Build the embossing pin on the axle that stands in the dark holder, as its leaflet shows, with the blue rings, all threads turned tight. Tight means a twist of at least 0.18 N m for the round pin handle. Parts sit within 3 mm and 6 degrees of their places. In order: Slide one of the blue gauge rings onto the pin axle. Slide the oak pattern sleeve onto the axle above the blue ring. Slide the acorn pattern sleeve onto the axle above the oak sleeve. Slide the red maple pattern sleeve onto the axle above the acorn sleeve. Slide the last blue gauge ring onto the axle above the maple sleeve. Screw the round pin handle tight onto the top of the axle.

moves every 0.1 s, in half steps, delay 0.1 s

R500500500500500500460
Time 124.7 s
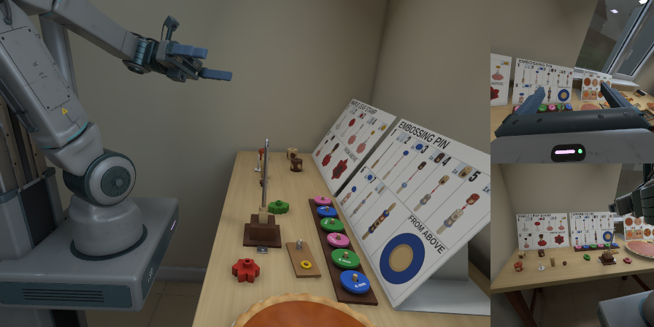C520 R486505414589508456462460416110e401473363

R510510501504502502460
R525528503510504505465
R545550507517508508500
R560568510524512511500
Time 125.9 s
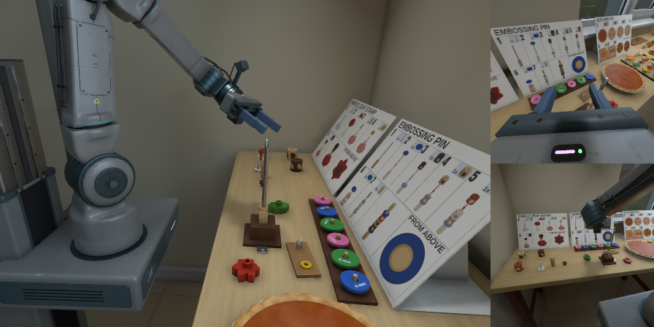C520 R519543421570547446445488418064e427466396

R571582515525520513500
R571582512524522511500
R572582509522520512500
R572582507521520511500
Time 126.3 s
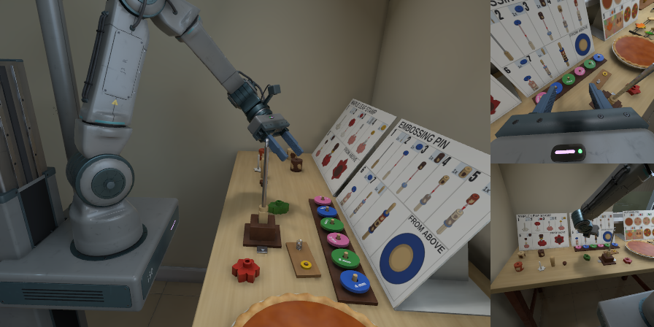C520 R535561424556562445432496426064e445471410

R570582503517518508500
R571580501513514506500
R563570499510510505500
R550554497508508505500
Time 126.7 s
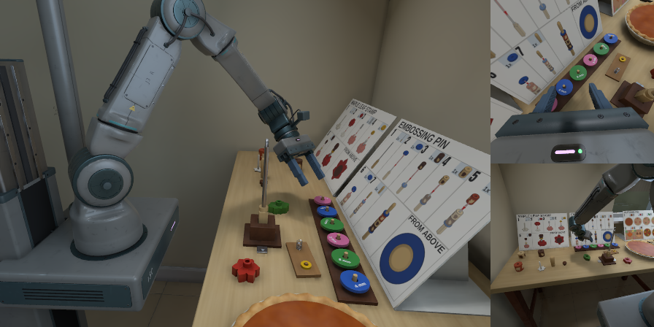C520 R550578425545571447424500435064e464480419

R534536498507506503500e536528516
R521522499
R510510501
R504504500500500500500
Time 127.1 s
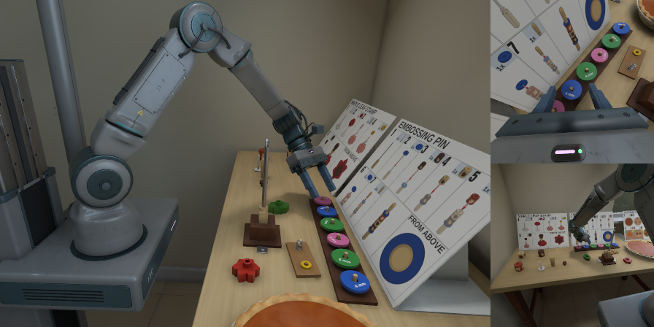C520 R557586425542574448422500438064e473486423

R502502499
hold
hold
R502502499
R507514493
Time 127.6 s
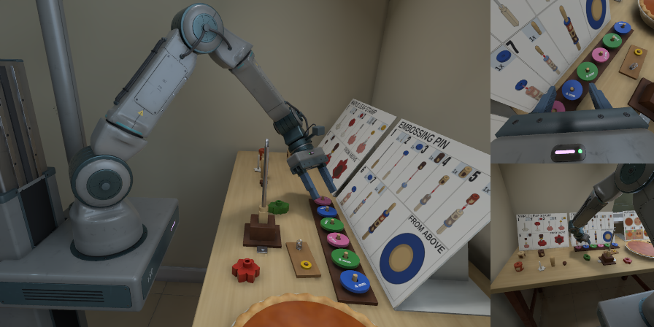C520 R557586425542574448421500438064e473487423

R513530487
R514544484501500502500
R511550488
R506544491
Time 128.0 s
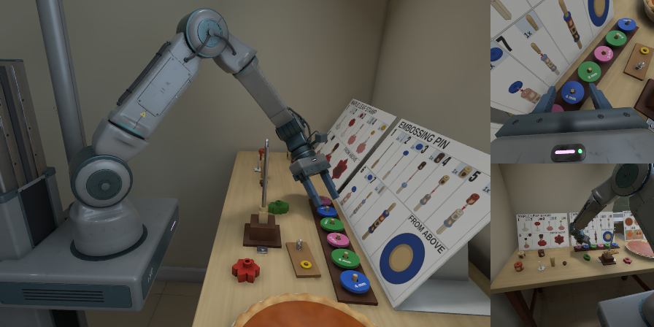C520 R559592423541575448421500438064e476489424

R502536499502500499500
R498520501
hold
hold
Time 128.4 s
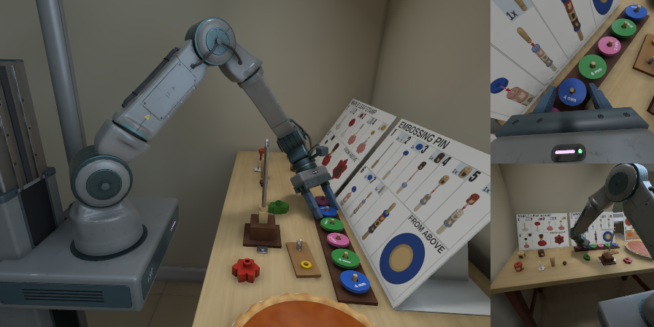C520 R560599422541575448421501438064e480493426

R500500500500500500477
hold
hold
hold
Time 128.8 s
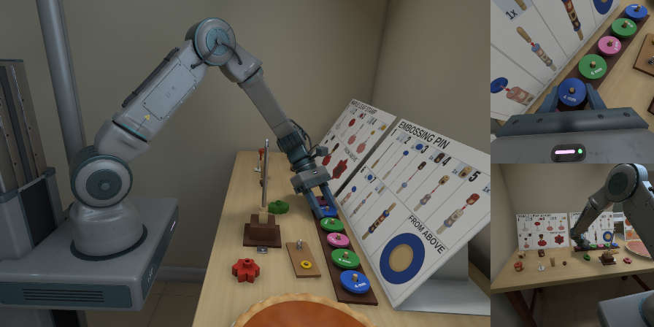C520 R560599422541575448421501438051e480493426

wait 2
R499480498
R499458498
R495434496
R488422496
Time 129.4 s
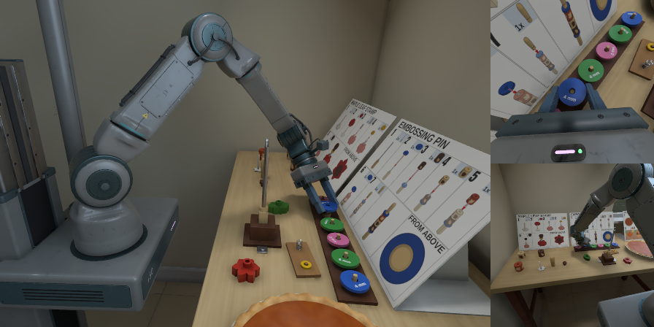C520 R560592421541575448421501438051e476489423

R468416490500502500500
R449418482
R441418478500502500500
R440418479498504501500
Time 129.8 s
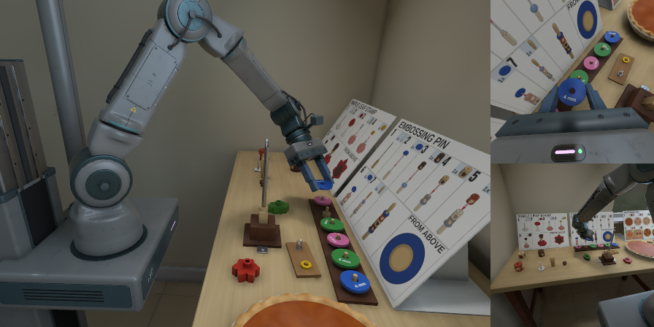C520 R550574418541575448421501439051e463478415

R440420479
R439420481498504501500
R441418480500504500500
R442418479500504500500
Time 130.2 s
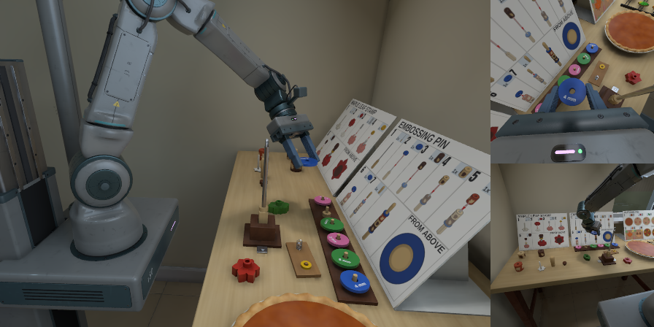C520 R539559415540575447420501440051e452472408

R443420481
R446424482500502500500
R457438487500502500500
R469456489
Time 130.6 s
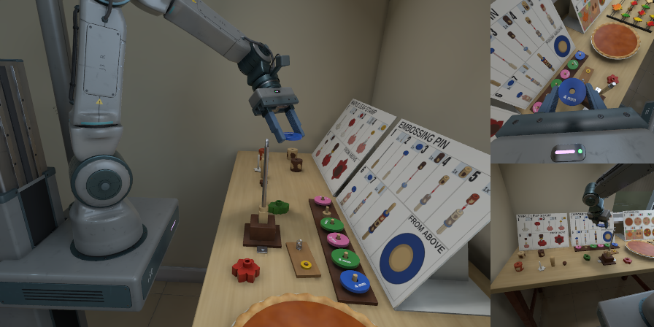C520 R526541410540575447419501442051e433467398

R482474494498502501500
R491486496
R496492498
R499496498
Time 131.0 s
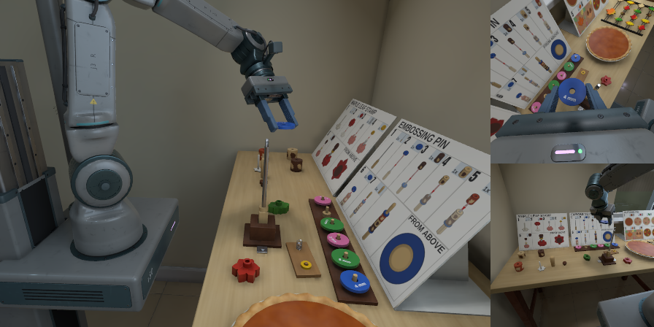C520 R524537409539575446418500442051e430467396

R499498498
hold
hold
R486502485
R471502469
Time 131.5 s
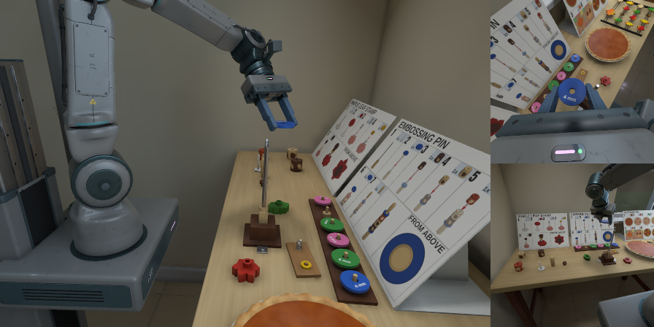C520 R523537408539575446418500442051e429467395

R459502453
R458504451
R468510463
R480514479
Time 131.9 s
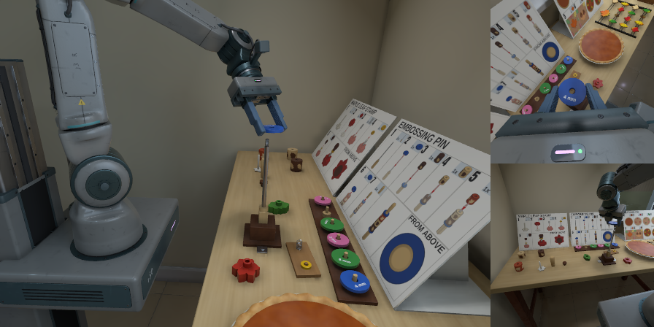C520 R515538400539574446418501442051e421466390

R493518493
R498520497
R500520500
R500520500
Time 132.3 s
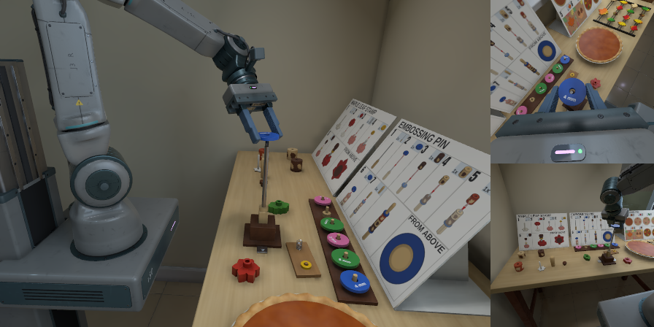C520 R514542398539574446418501442051e420466389

R500522500
R500524500
R500538500
R500554500
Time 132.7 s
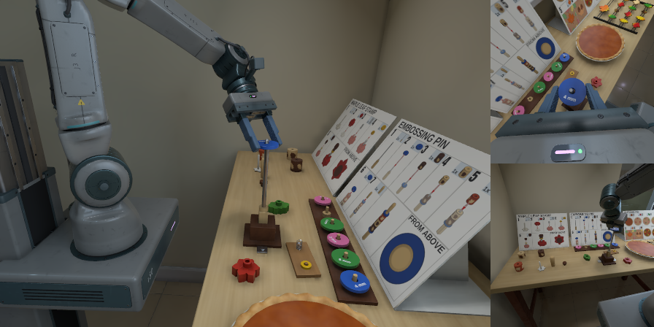C520 R514548398539574446418500442051e422466391

R500574500
R500588500
R500594500
R501592502
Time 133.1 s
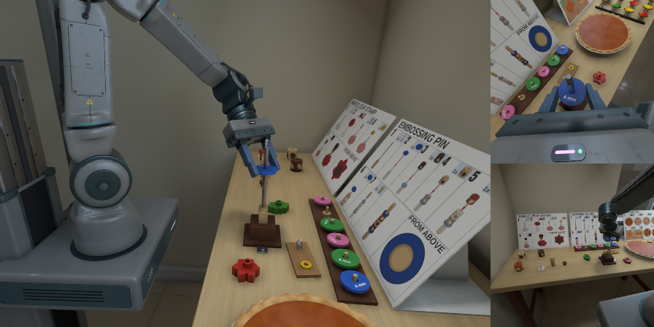C520 R514566398539574445418500443051e432467396

R498586501
R498576501
R498554501503500501500
R500532500
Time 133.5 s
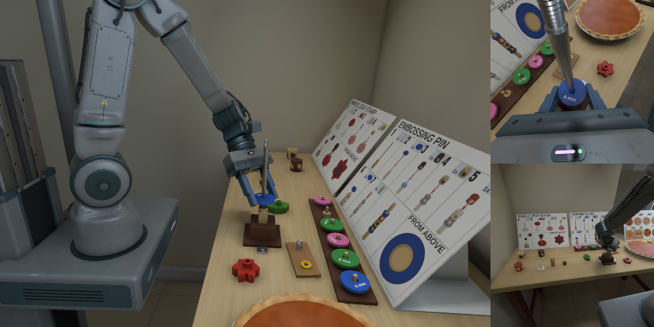C520 R514580398539574445418500443051e441469402

R499514498
hold
hold
hold
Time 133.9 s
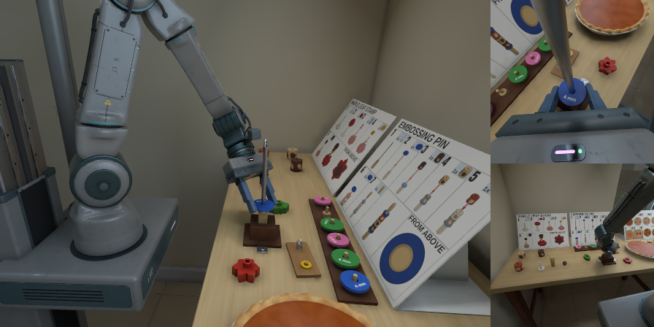C520 R514583398539575446418501443051e444469403

R500500500498500501513
hold
R500500500500500500500
hold
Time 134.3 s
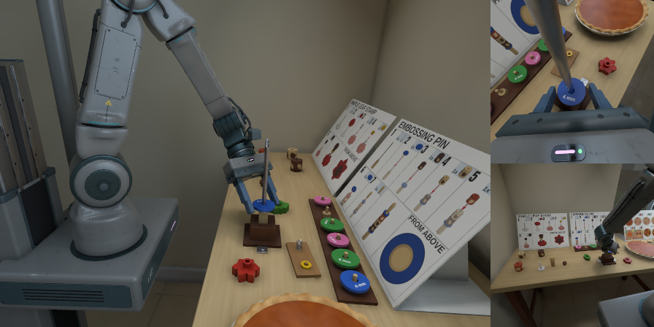C520 R514583398538575446418500443064e445470404

hold
hold
hold
hold
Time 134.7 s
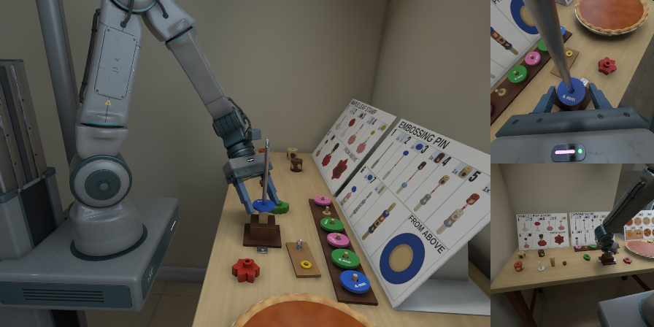C520 R514583398538575446418501443064e445470404

hold
hold
hold
hold
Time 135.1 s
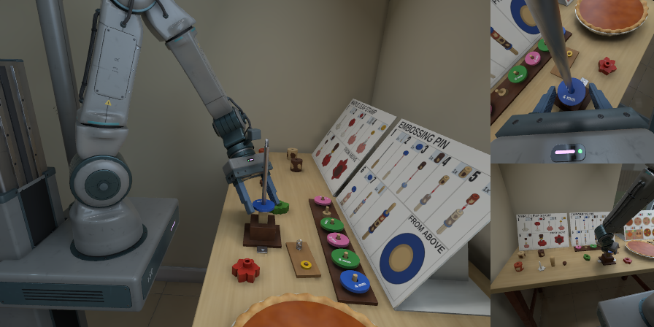C520 R514583398538575446418501443064e445470404

hold
hold
hold
R494484513
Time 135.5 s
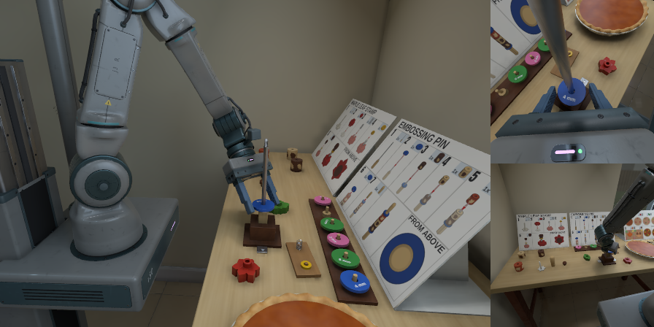C520 R514583398538575446418501443064e445470404

R488470526501498502500
R491472543502492503500
R503484557503486505500
R514496579504478510500
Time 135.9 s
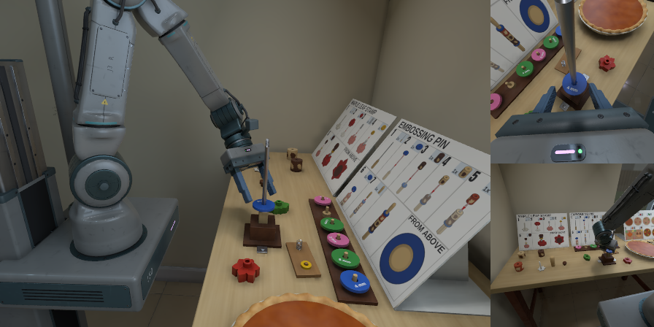C520 R512578405539576448420500440064e441469402

R520504596505470511500
R525508605505466511500
R529508607505466511500
R533508606506464510500
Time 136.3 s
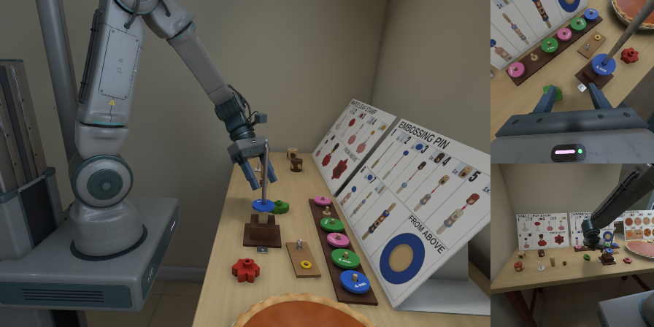C520 R517579428544581461438496422064e445470408

R535510605505464508500
R537510602506464506500e529516536
R542512601506464506500
R546512596505462504500
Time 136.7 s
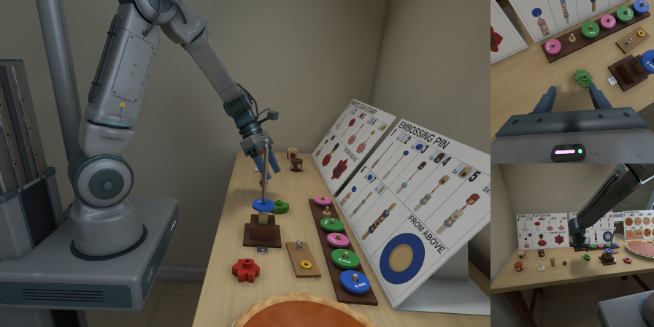C520 R525581450547585476461496408064e452474415

R549514594505462504500
R551512593504462502500
R548510595504462502500
R546508596504462500500
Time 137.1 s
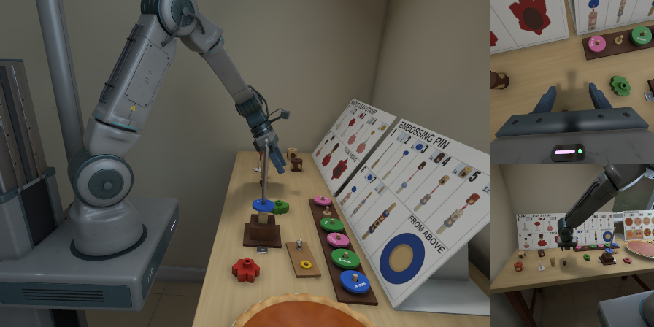C520 R534584468550586490484498401064e459478420

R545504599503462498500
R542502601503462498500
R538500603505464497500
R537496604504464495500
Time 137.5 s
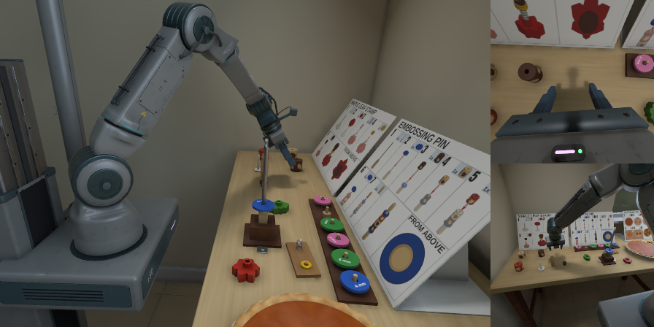C520 R544584492551586508514500401064e471487427

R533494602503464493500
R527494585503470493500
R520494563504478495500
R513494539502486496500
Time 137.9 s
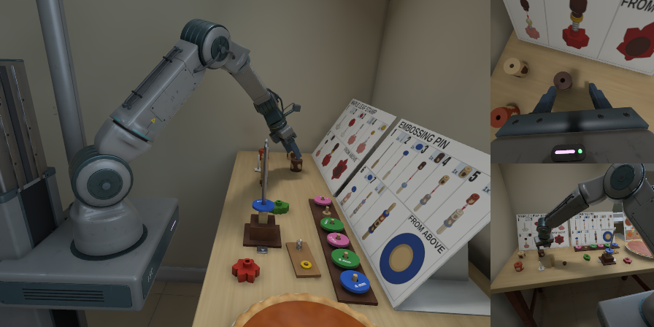C520 R549583510551584520535501407064e478494431

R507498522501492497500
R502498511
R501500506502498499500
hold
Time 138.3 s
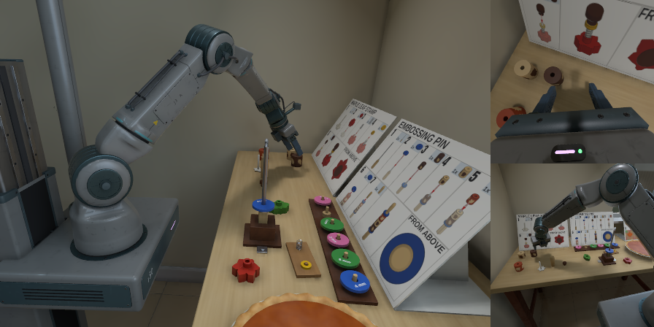C520 R551583513551583523539501408064e479496432

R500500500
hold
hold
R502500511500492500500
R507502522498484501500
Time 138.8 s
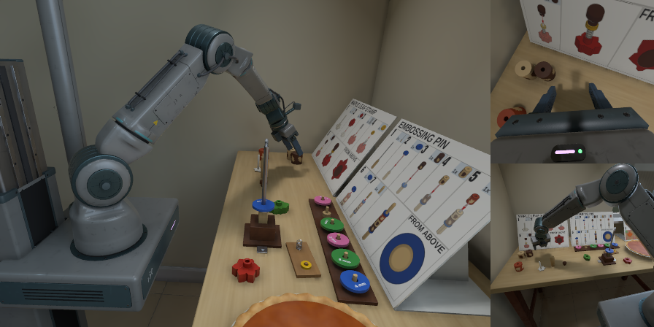C520 R551583514551583523540501408064e479496432

R513504536499474503500
R515504547501466502500
R518502552502464499500
R517502553503462498500
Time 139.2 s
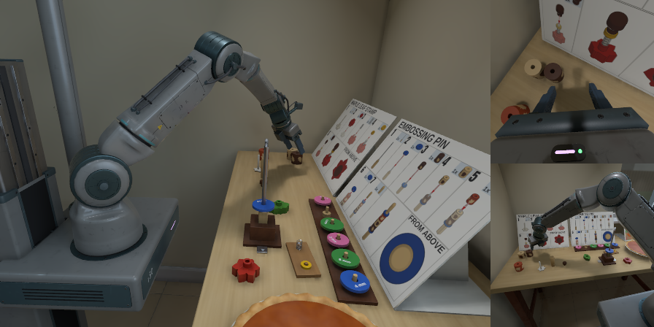C520 R553584522545583533558502418064e487503432

R517502553503462498500
R517502550504462495500
R513502544504466495500
R509506534504474495500
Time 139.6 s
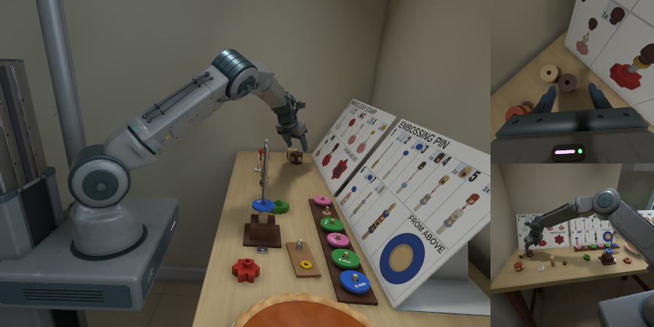C520 R556584532537581544575501434064e494512431

R505514520503484498500
R502526511502492499500
R500538504
R501548502
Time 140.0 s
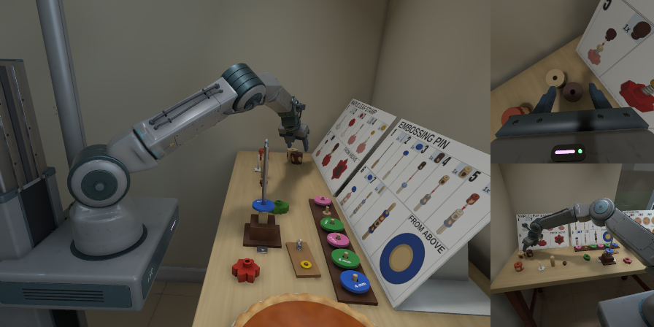C520 R558588537532580551584501445064e499520432

R500548500
R500542500
R499524498
hold
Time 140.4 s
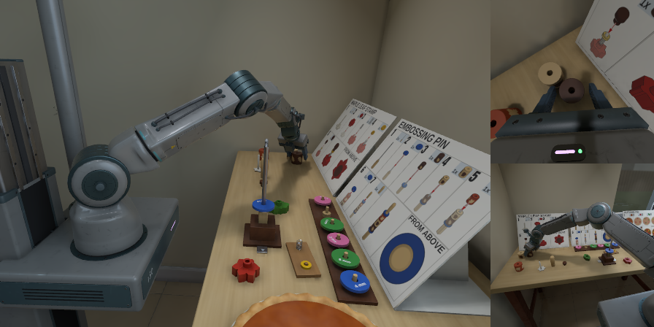C520 R558597537533580551584501445064e500523433

hold
hold
R500500500500500500469
hold
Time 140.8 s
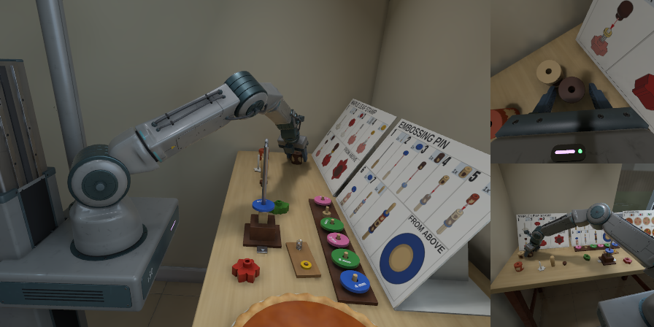C520 R558598537533580551584501445062e500523433

hold
hold
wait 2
R500476500
R499454498
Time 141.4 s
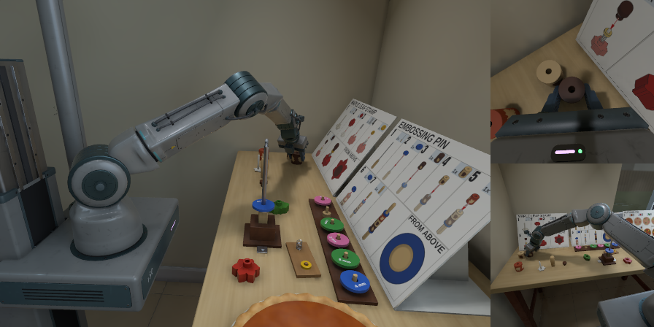C520 R558598537533580551584501445043e500523433

R497440492
R497442483498502501500
R493446466498510504500
R488450446496520509500
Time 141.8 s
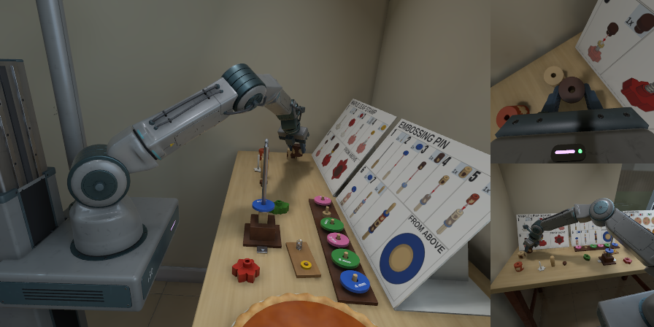C520 R558585535533580550583501444043e497515429

R483450423495530510500
R481450408493534511500
R476448402493536511500
R473448399493538511500
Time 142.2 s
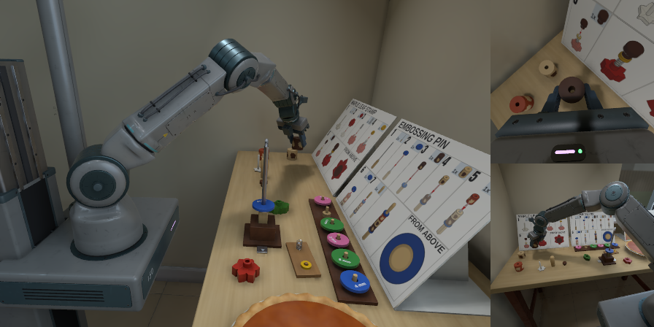C520 R554575518536584540569504428043e489499420

R469450401493538511500
R466452408494536509500
R469460420494532506500
R470466429494530506500
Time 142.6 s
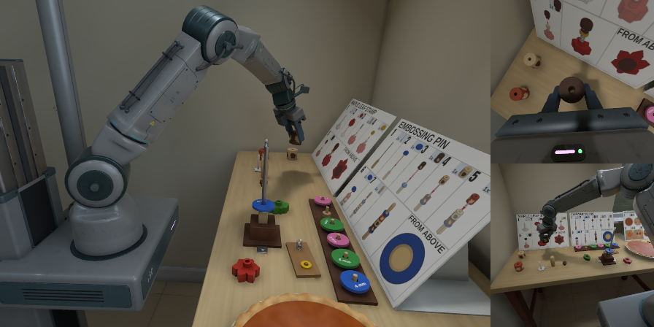C520 R548566501539588528550505413043e480488414

R467468431496532505500
R462466427495534503500
R455464424494536501500
R454464423494538501500
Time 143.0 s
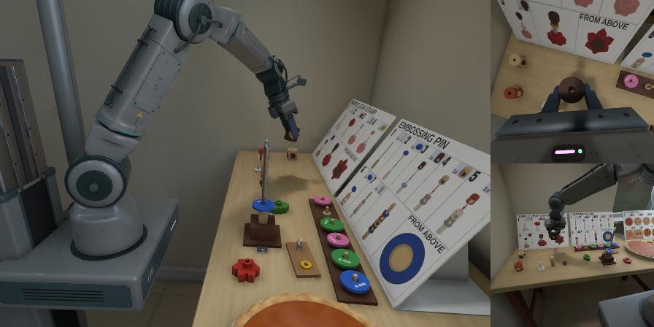C520 R540558484541590514525503403043e464477407

R451466425494540501500
R448466424496540500500
R451466425496538498500
R454466423496538498500
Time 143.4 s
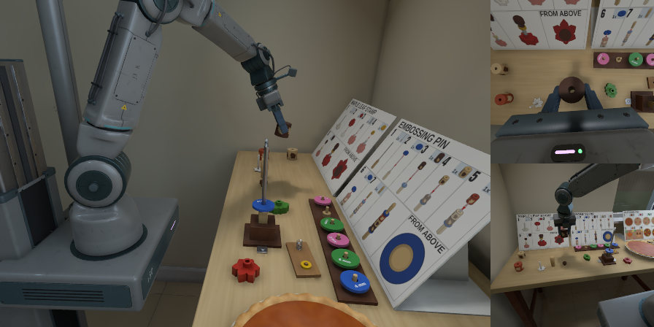C520 R530552470543590501500500400043e452472404

R457468420495538496500
R462468420494538494500
R466470420494536494500
R472470421496534493500
